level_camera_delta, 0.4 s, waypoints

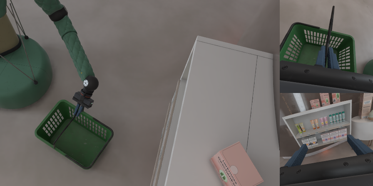R -608 1095 413, 93 11 -36, -36 -1 -93, 110. L -256 1791 665, -40 65 -65, -85 1 53, 8. Camera 2193, 6 91 41, 100 -6 0

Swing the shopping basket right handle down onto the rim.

R500500500500500500500 L475500515499500501499
